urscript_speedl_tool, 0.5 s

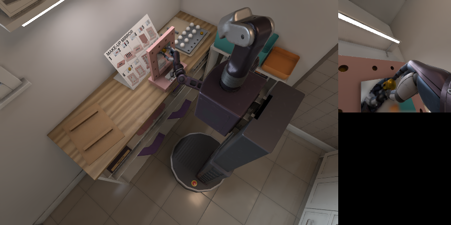R -50 788 791, -79 1 61, 43 -70 57, 16, tips 13 19 104, 13 59 105, 6 37 57, -8 35 50, -18 34 46. Base. Camera 1817, -3 90 43, 100 4 0

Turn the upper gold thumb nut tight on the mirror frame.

speedl(in_tool([0.005, 0.000, 0.000, -0.01, 0.01, -1.51]), a=5)
rq_move(201)
set_thumb([-0.001, -0.003, 0.000])
set_index([0.001, 0.003, 0.000])
set_middle([0.000, -0.002, 0.008])
set_ring([0.000, -0.001, 0.007])
set_little([0.002, -0.001, 0.006])
set_base([0.000, 0.000, 0.000])
